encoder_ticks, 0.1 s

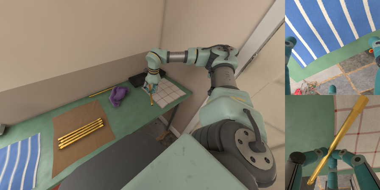R joints 105 65 -110 107 -116 100 -46, 447 -378 816, -1 -1 -100, -56 -83 1, 6, tips 0 -19 147, 7 4 147, -5 4 147. L joints 37 83 -36 120 -133 115 -94, 347 445 791, 0 0 -100, 0 -100 0, 142, tips 0 82 147, 71 -41 147, -71 -41 147. Torso joints 224. Base. Head -35 45. Camera 91 -47 1263, 58 -41 -71, -57 -82 0
3245,2785,801,3268,724,3183,1528,6,0,-19,147,7,4,147,-5,4,147,2468,2989,1635,3414,540,3352,981,142,0,82,147,71,-41,147,-71,-41,147,224,0,0,2048,1649,2559

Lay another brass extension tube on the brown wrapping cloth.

3239,2725,814,3323,736,3167,1739,0,0,-13,144,0,0,142,2,-1,142,2470,2990,1636,3414,541,3354,980,142,0,82,147,71,-41,147,-71,-41,147,223,0,0,2048,1650,2559
